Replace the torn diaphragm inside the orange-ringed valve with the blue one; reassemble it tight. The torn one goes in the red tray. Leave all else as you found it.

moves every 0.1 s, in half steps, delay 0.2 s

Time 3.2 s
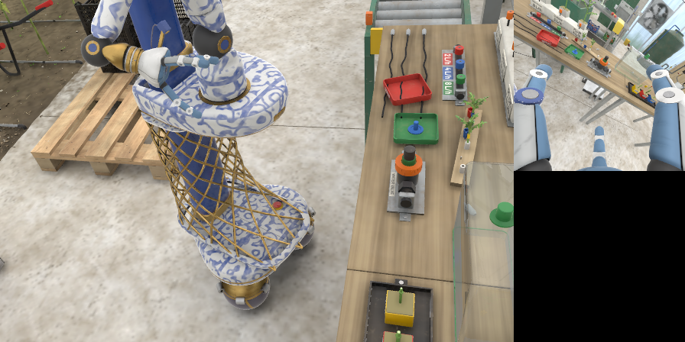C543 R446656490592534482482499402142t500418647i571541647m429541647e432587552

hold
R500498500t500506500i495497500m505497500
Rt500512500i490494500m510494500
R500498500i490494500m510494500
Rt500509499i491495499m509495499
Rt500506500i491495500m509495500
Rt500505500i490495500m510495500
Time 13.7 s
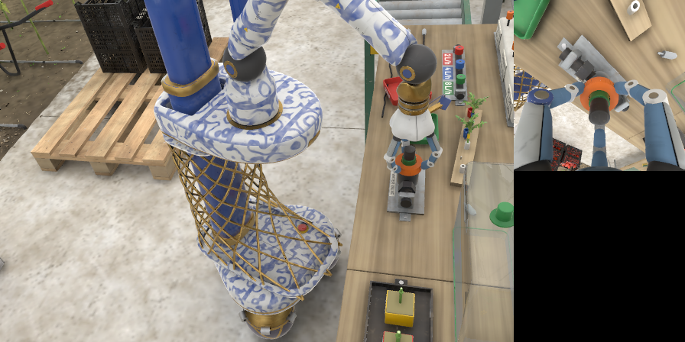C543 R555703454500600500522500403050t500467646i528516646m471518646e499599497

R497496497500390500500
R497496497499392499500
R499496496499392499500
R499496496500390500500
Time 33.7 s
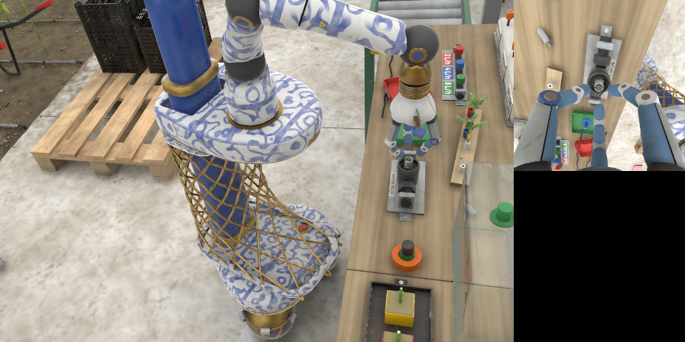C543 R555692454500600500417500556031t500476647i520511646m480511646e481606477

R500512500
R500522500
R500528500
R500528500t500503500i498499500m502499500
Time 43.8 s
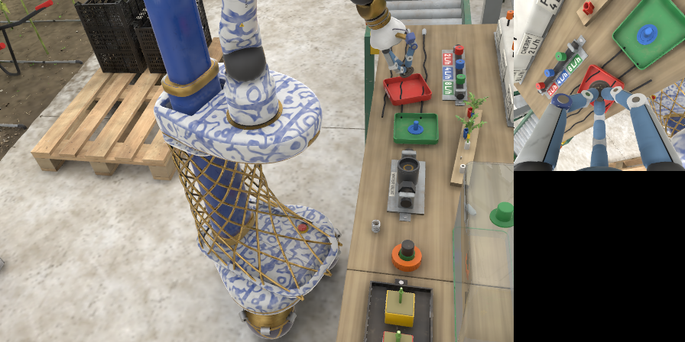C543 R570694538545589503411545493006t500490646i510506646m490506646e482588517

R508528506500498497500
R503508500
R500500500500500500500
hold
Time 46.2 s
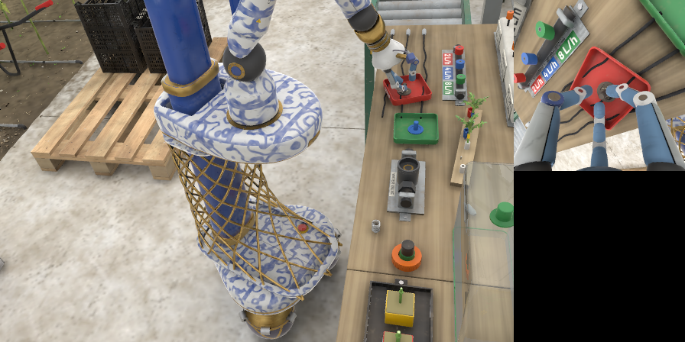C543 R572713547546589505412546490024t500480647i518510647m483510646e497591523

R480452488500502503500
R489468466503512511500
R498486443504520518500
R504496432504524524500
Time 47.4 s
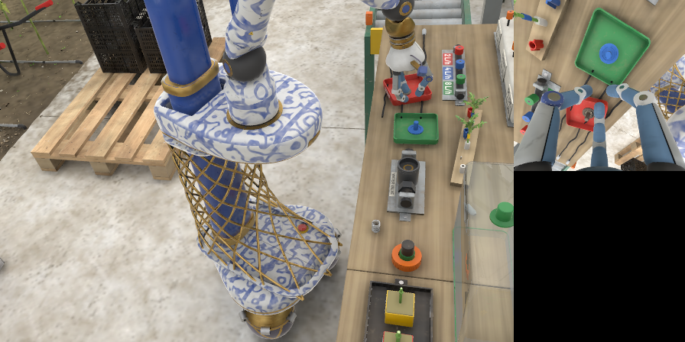C543 R570702513512599499405512530025t500479647i518510647m483510646e495597499

R502522465500512511500
R500516483
R501504496499502501500
hold
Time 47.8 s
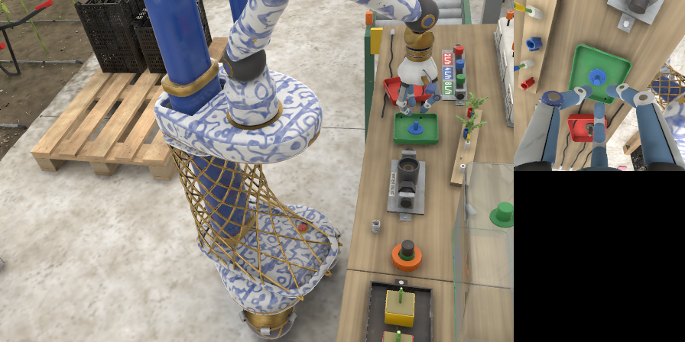C543 R570705503500600500409500542025t500479647i518510647m483510646e500602494

hold
R504514501
R507528504
R506534503
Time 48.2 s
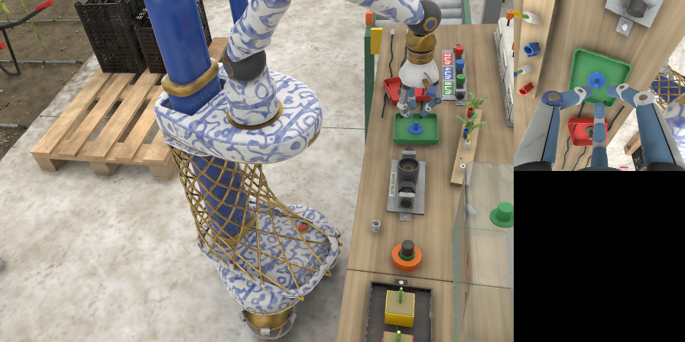C543 R570706502500600500409500542025t500479647i518510647m483510646e501602494

R501534501t500504500i497499500m502499500
R501528501t500506500i496497500m504498500
R501520501i496497500
R501510499t500506500i495497500m504498500
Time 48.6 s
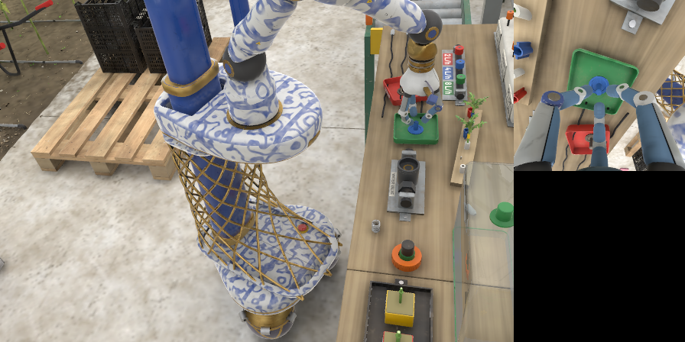C543 R571713503499600500409500542022t500481647i517510647m483510646e505605492

Rt500506500i495497500m504497500
R500500500t500506500i495498500m504497500
Rt500506500i495497500m504497500
Rt500503498i497498498m503499498
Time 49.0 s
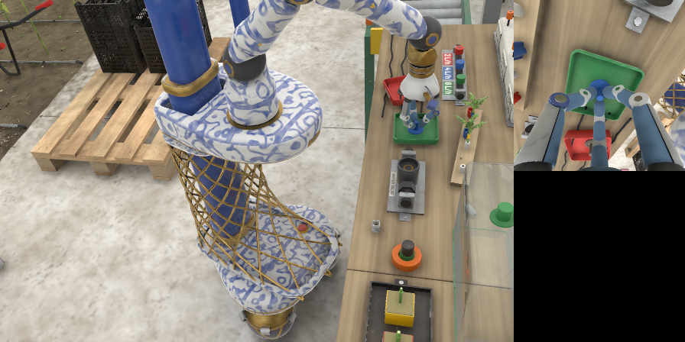C543 R572715503500600500409500542010t500488647i512507647m488507647e506606492

Rt500506496i492495495m508496495
Rt500510494i487492491m513493492
Rt500511494i486492491m514492492
Rm513492492
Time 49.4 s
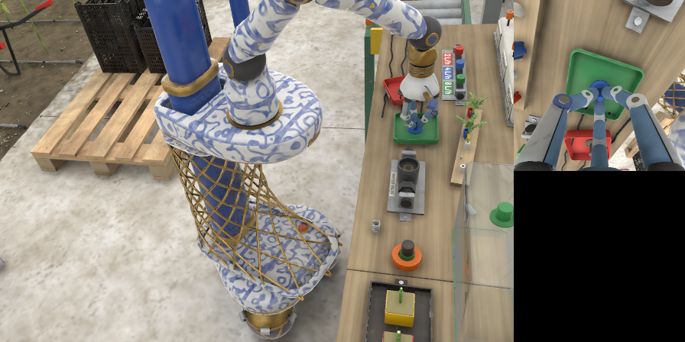C543 R572715503500600500409500542007t500490647i511506647m489507646e506606492

hold
R499496499
R500480500
R500458500
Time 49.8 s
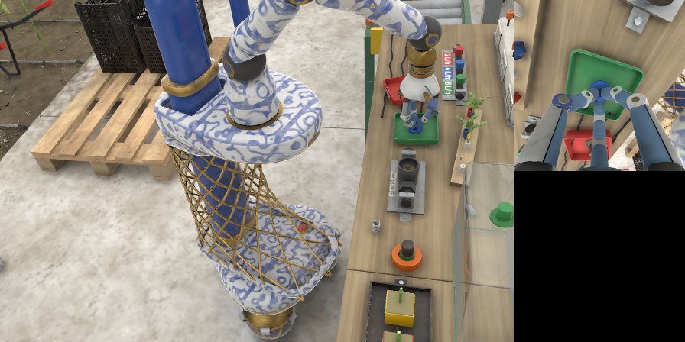C543 R572715503500600500409500542006t500491646i510506646m489506646e505606492

R500434500
R499416499
R492412483500502500500
R486420463501504501500
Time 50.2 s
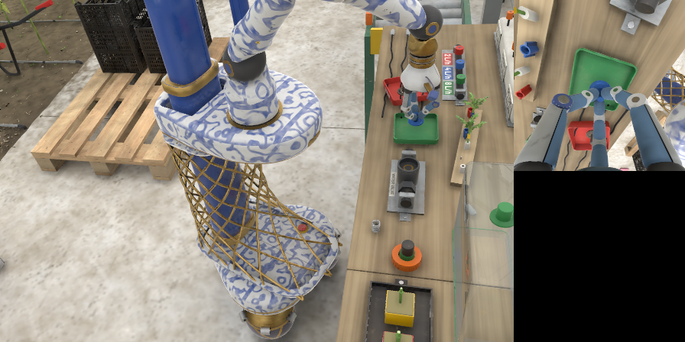C543 R572704503500600500409500542006t500491646i510506646m489506646e500601495

R478450435501506501500
R473482412500508500500
R469500405500508500500
R469506405500508500500
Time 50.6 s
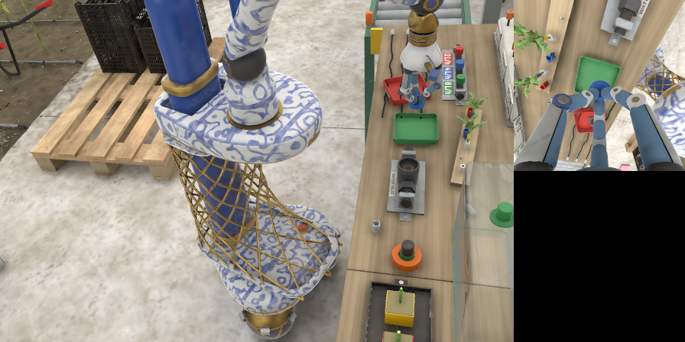C543 R568690492500600500411500546006t500491646i510506646m489506646e491597495

R469506405500510500500
R469506405500510500500
R472506410499508501500
R476506420499506501500
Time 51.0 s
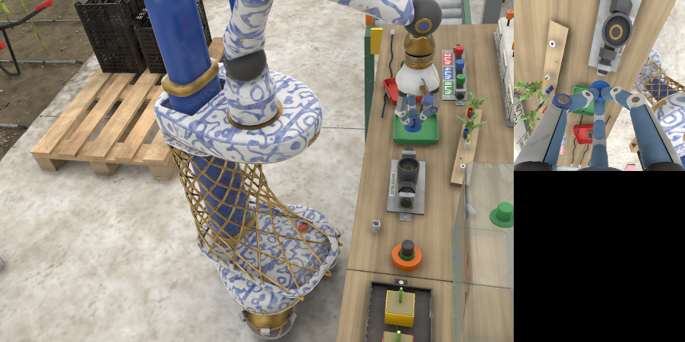C543 R561691470500600501415500552006t500491646i510506646m489506646e486599489

R482504442500506500500
R488502462
R493500482
R499500496497500500500
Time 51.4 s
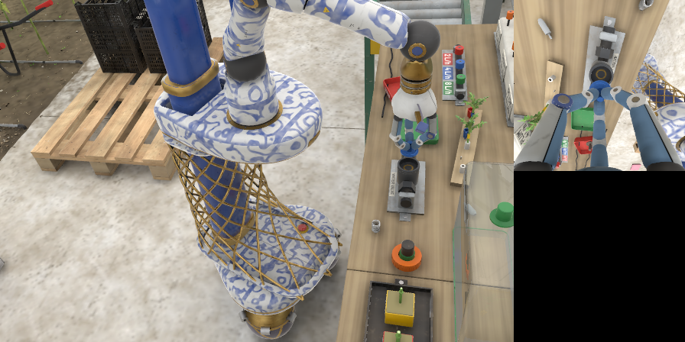C543 R556692455500600501417500556006t500491646i510506646m489506646e485602484

hold
hold
hold
hold
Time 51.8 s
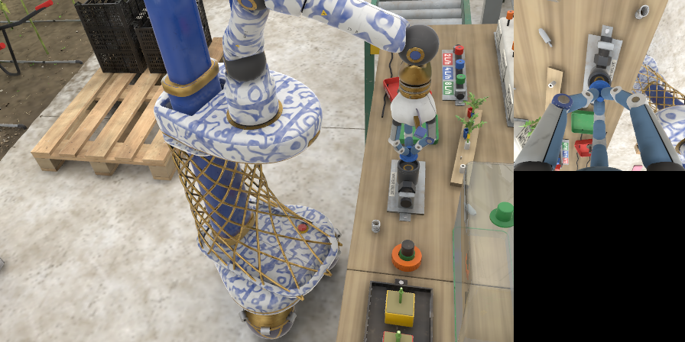C543 R555692454500600500417500556006t500491646i510506646m489506646e485602484

R500508500
R501516499
R501518499
R500520500
R500520500
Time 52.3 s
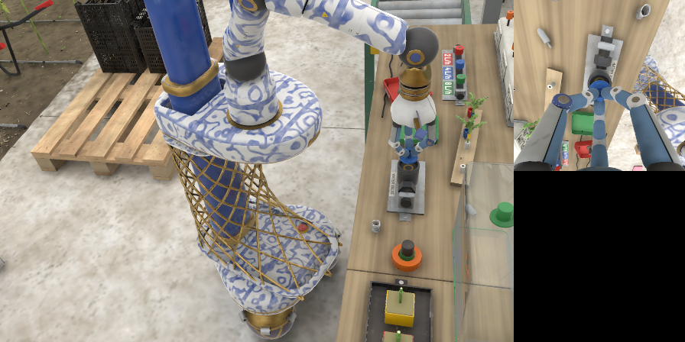C543 R556694453500600500417500556006t500491646i510506646m489506646e485603483

R500520500
R500518500
R500516500
R500510500
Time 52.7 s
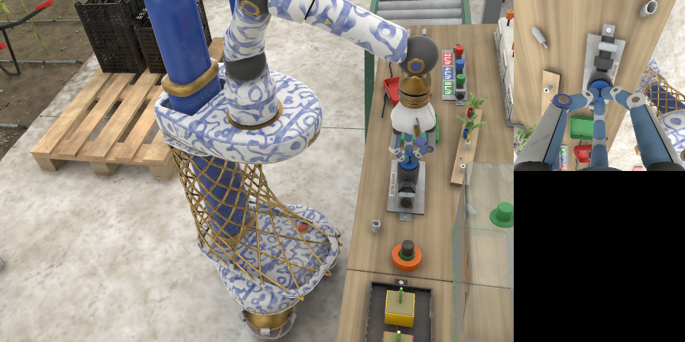C543 R556699453500600500417500556006t500491646i510506646m489506646e486604481

hold
hold
R500500500t500508496i490494494m510495494
R499502499t500503498i497498498m504498498
Rt500499500i501500500m499500500
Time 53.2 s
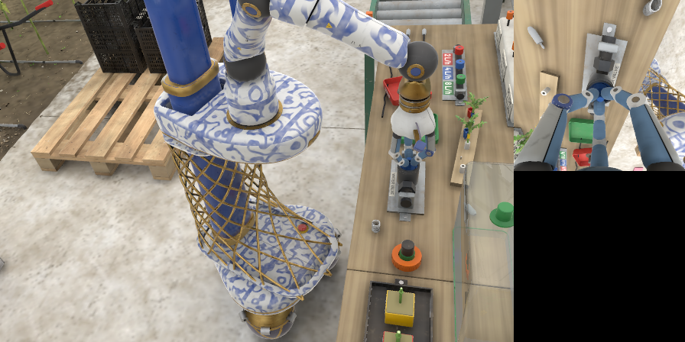C543 R556701453500600500417500556006t500491646i510506646m489506646e486604481

R500498500t500499500i501501500m499500500
Rt500498500i501501500m498501500
R500496500t500498500i502501500m498501500
R500482500t500493500i505503500m495503500
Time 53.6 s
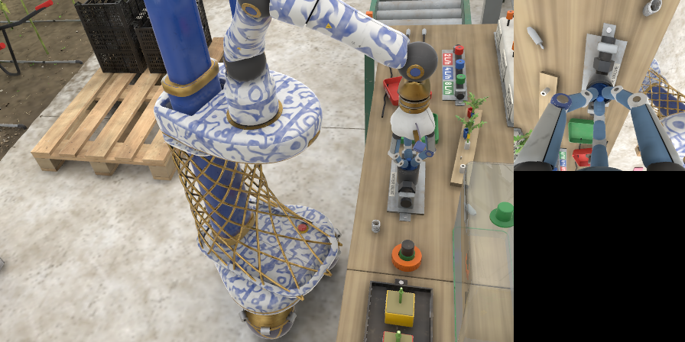C543 R556701453500600500417500556010t500489647i512507647m488507646e486604481

R499464499t500496500i502501500m498501500
R489456489500504500500t500492500i506503500m494504500
R478456471500508500500t500493500i505503500m494503500
R463474450501512501500i505503500m496503500
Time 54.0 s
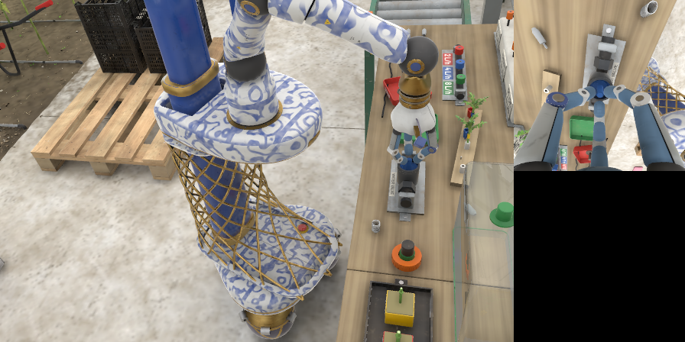C543 R555696453500600500417500556018t500483647i515509647m485509646e485602483

R447494431501516501500m498501500
R440502424500518500500
R440504424500518500500
R444518429500516500500
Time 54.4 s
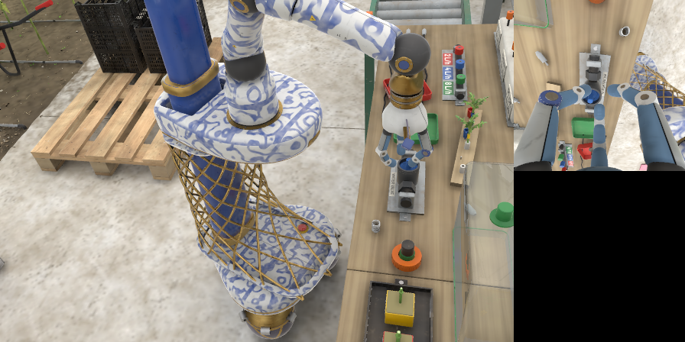C543 R546691440500600500424500565030t500477647i520512647m480512646e479603481

R450534434500516500500
R465552456499512501500
R483564477
R494556491
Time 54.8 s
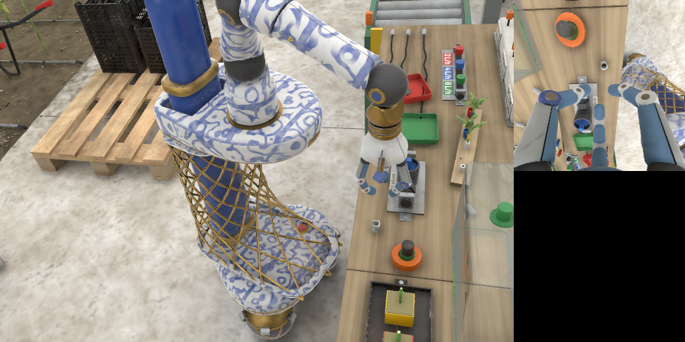C543 R534697426500600501432499574030t500477647i520512647m480512646e476607475

R499536499
R499518501
hold
hold
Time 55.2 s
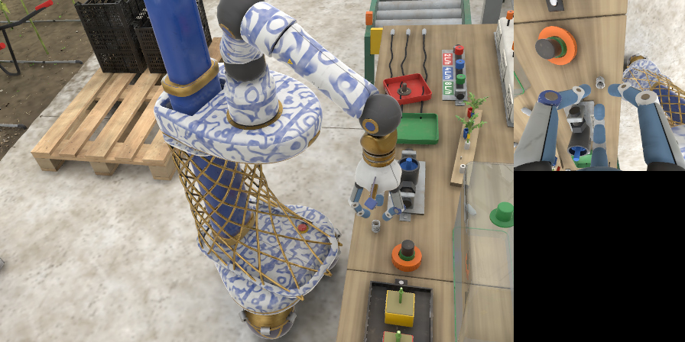C543 R532707424500600500433499574030t500477647i520512647m480512646e476610472

hold
R500512500
R499526501
R499532501
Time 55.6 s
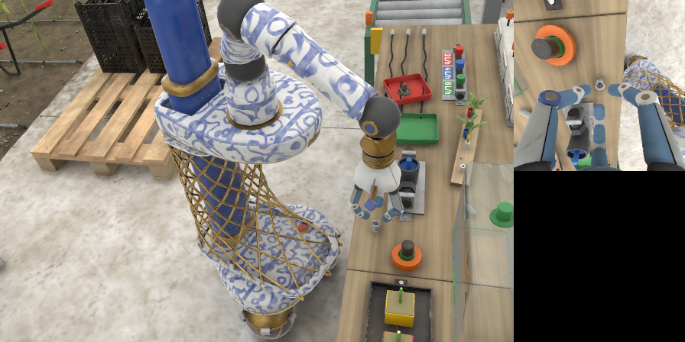C543 R532709424500600500433500574030t500477647i520512647m480512646e477610471

R500532500t500503500i497499500m502499500
R500526500t500505500i495497500m504498500
R500518500t500505500
R500508500t500505500i495497500m504498500
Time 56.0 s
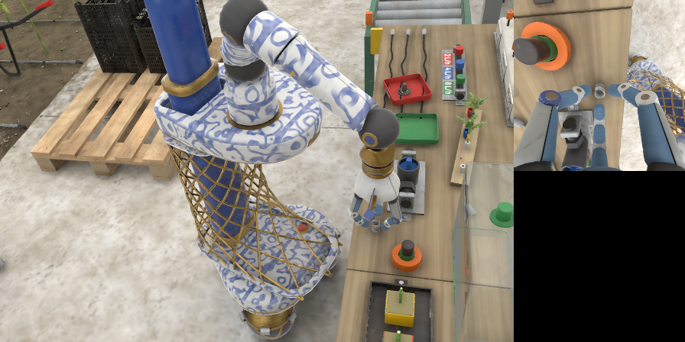C543 R532716424500600500433499574026t500479647i518511647m481511646e477613469

Rt500505500i495497500m504498500
R500500500t500505500i495497500m504498500
Rt500505500i495497500m504497500
Rt500501499i498499499m501499499
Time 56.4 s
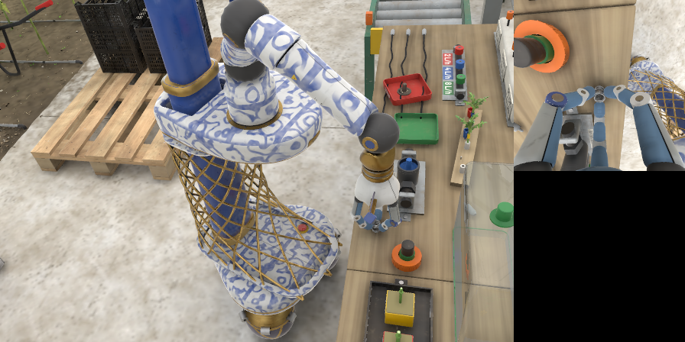C543 R532717424500600500433500574015t500485647i513508647m485509647e478613469

Rt500504497i494496496m506496497
Rt500508495i489493493m510494494
Rt500510495i487493492m512493493
Ri488493493
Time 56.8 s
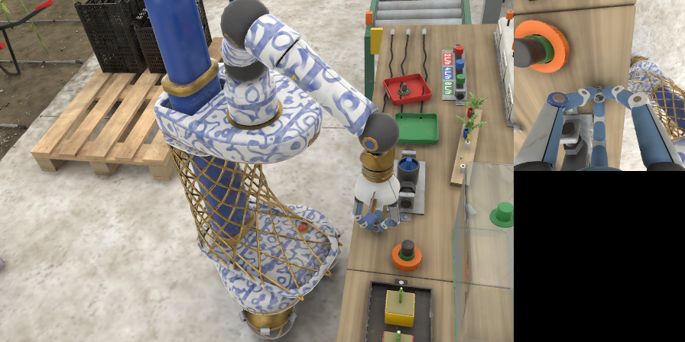C543 R532717424500600500433500574013t500486646i512507646m486508646e478613469

hold
R499496501
R499480501
R500460500
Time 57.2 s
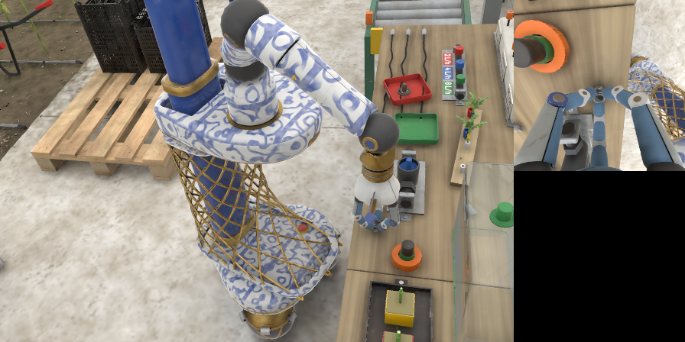C543 R532717424500600500433500574012t500486646i512507646m487507646e477613469

R500436500
R503418503
R508410511500498500500
R518414524500496500500
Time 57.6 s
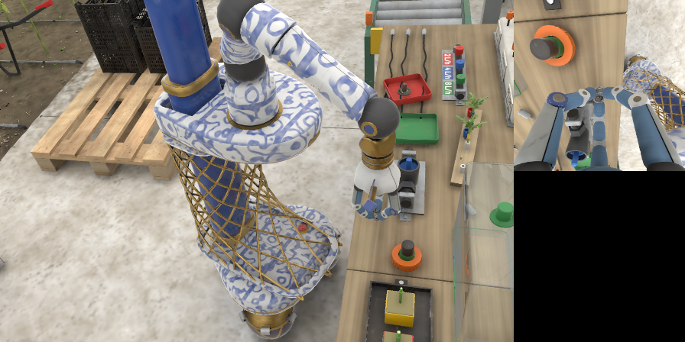C543 R532703424500600500433500574012t500486646i512507646m487507646e476608474

R535440547500490500500
R551472564500484500500
R558494574503482500500
R558504577503482500500
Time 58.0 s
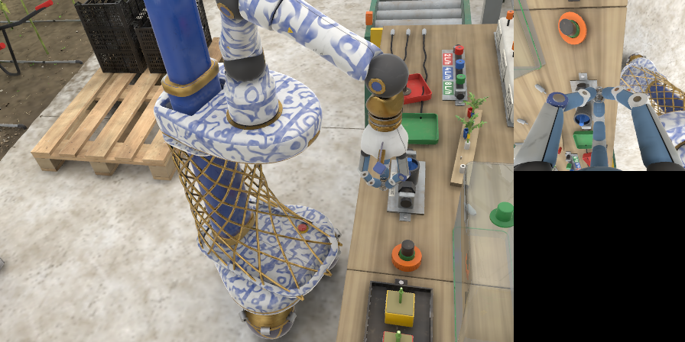C543 R540690434500600499428501569012t500486646i512507646m487507646e477602481

R554508573500484500500
R549506564500484500500
R538506547501488499500
R525504529501494499500
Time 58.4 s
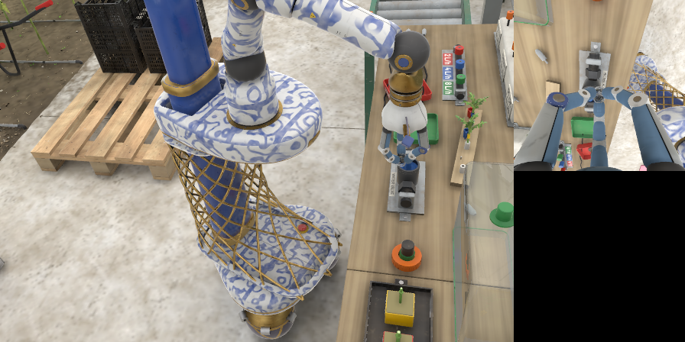C543 R552691450500600499419500559012t500486646i512507646m487507646e483601484

R511502514
R501500504500498500500
hold
hold
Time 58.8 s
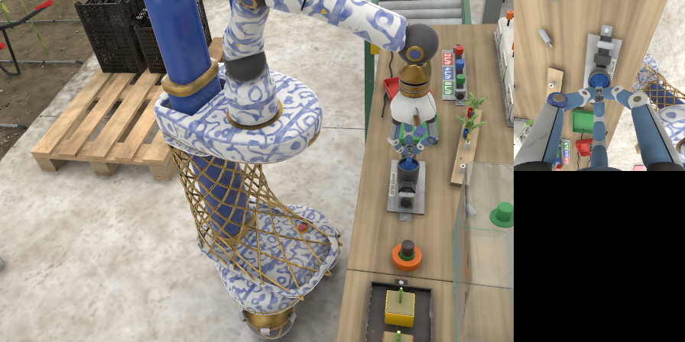C543 R555692454500600500417500556012t500486646i512507646m487507646e485601485

R501508499
R501516499
R499520499
R499520499i489493494m512495494
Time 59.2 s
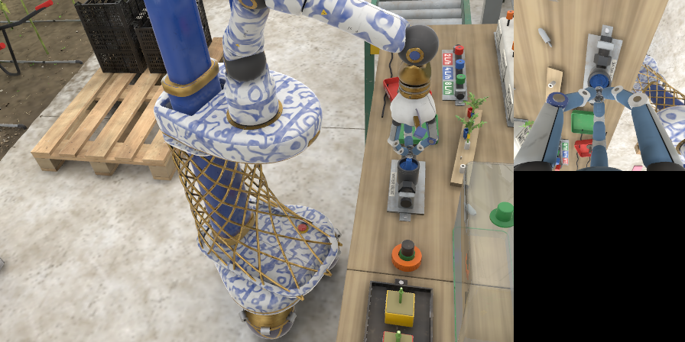C543 R555694454500600500417500556012t500486646i512507646m487507646e485602484

R500520500
R500522500
R500520500
R500518500
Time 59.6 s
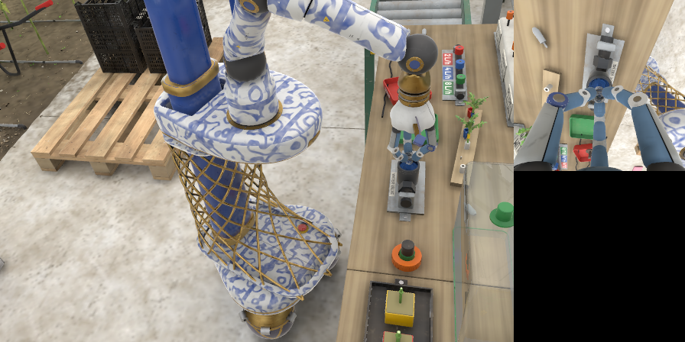C543 R555698454500600500417500556012t500486646i512507646m487508646e486603482

hold
R500502500
hold
hold
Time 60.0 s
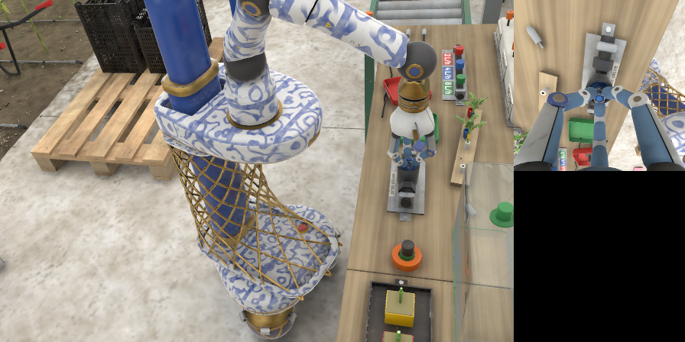C543 R555701454500600500417500556012t500486646i512507646m487508646e486604482

R500502500t500504498i494496497m506497497
Rt500501500i499500500m501500500
Rt500499500i501501500m499500500
R500500500t500498500i501501500m499501500
Rt500498500i502501500m498501500
R500496500t500501500i499499500m501500500
R500478500t500496500i505503500m496502500
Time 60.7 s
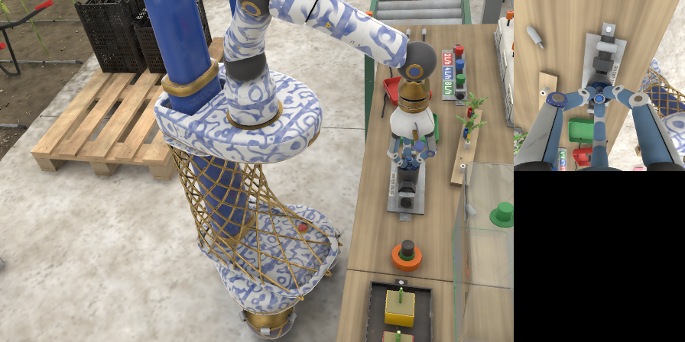C543 R555701454500600500417500556016t500484646i514508647m485509646e486604482

R499462496t500489500i510506500m491505500
R493456476500504500500t500488500i511506500m490505500
R489460452500508500500t500491500
R484478426501514501500
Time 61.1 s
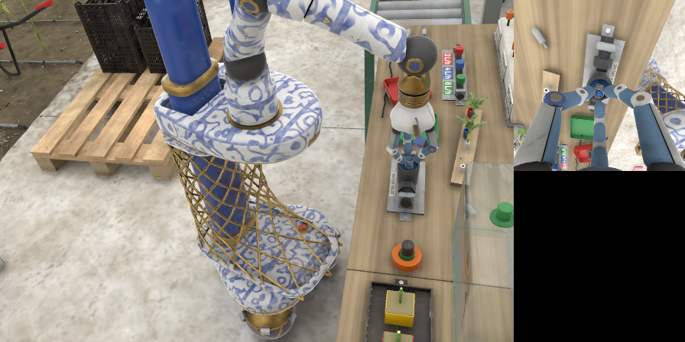C543 R555695452500600500417500556029t500478646i519511647m481512646e485603483

R480494408500516500500
R477502396500518500500
R476502398500518500500
R477502399499518499500
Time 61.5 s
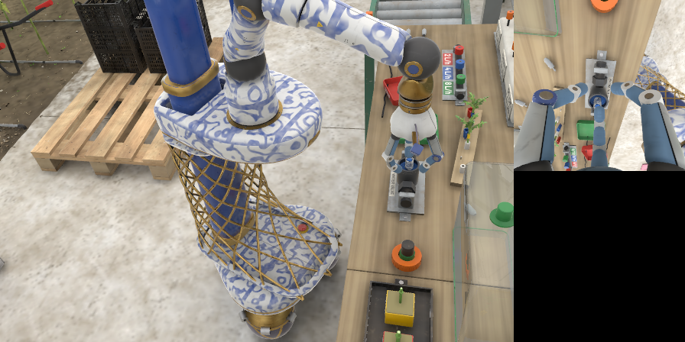C543 R551691435500600500424500565041t500471646i525514647m475514646e485608476

R477504399497518500500
R480516405499516501500
R484530418499514501500
R489542446
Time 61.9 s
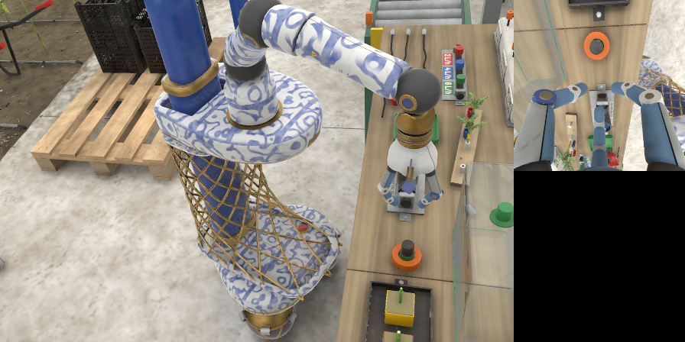C543 R546692412500600501434499575041t500471646i525514647m475514646e488620466

R495544477497504500500
R497528494
R500510500499500499500
R501500501
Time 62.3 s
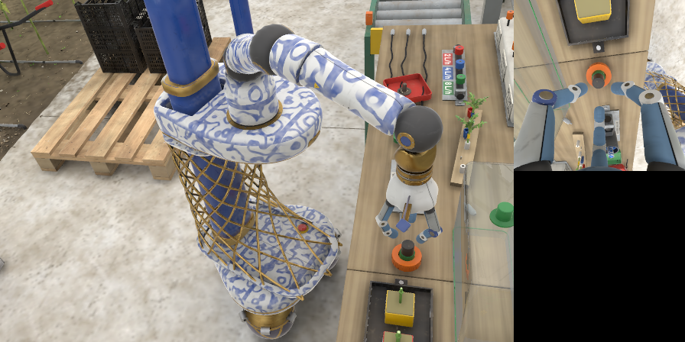C543 R543701402500600500438499579041t500471646i525514647m475514646e489626462

hold
R500502500
R501514499
R501526496
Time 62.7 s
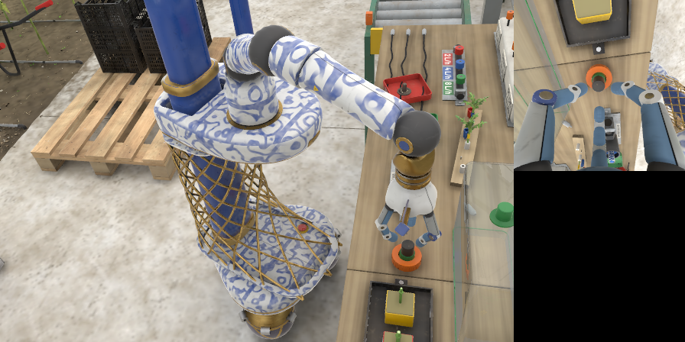C543 R543702403500600500438500579041t500471646i525514647m475514646e489626462

R501534496
R500536500t500502500i497499500m502499500
R500528500t500504500i495498500m504498500
R500520500t500504500
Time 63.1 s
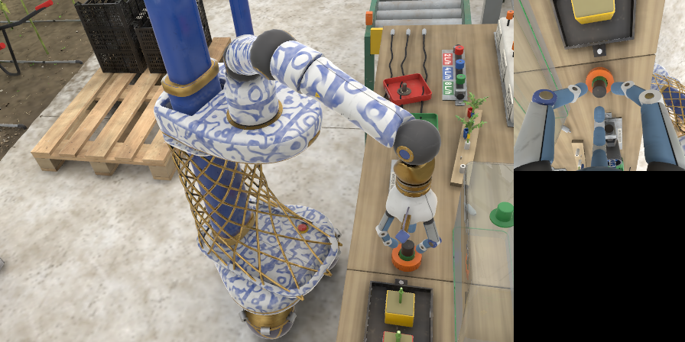C543 R544708402500600500438500579041t500471646i525514647m475514646e489629461

Rt500504500i495497499m504498500
Rt500504500i495497499m504498500
R500500500t500504500i495497500m504498500
Rt500504500m504498500
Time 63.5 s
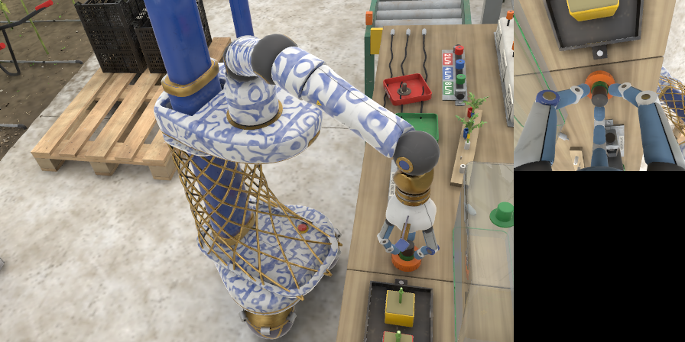C543 R544711402500600500438500579031t500476646i520511647m479512646e490630460

Rt500504500i496498500m504497500
Rt500504500i495497500m504497500
Rt500504500i500500499m499500500
Rt500502499i495497498m505498498
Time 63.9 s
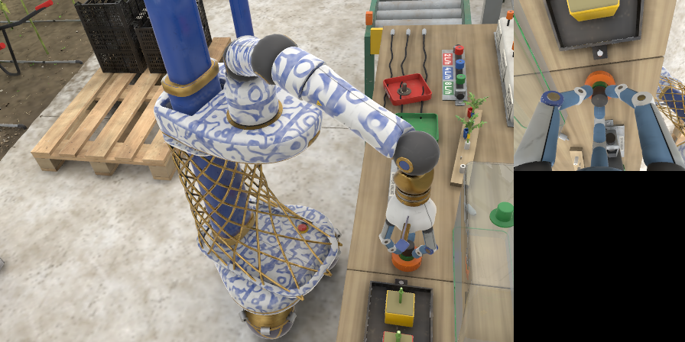C543 R544711402500600500438500579022t500481646i516509647m482510647e490630460

Rt500510495i486492492m514492492
Rt500516491i478487486m523487486
R500496500t500518490i476486484m525486484
R499478501i476487485
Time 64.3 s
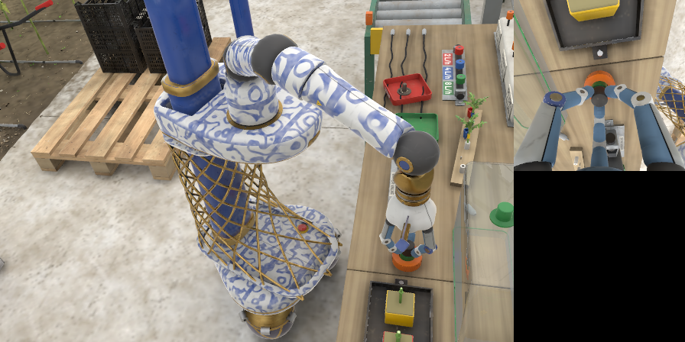C543 R544712402500600500438500579019t500483646i515508646m483509646e490630460

R499456501t500517491m524487485
R500428500i476488485
R501408504
R504404518500498500500e497472517
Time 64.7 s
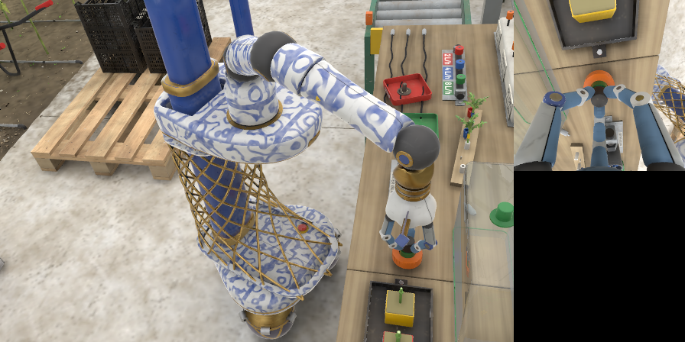C543 R543705402500600500438500579018t500483645i514508646m484509646e489627462

R508412537500494500500e491464523
R513442565501488501500e484450532
R519474591501484501500
R520494598500484500500
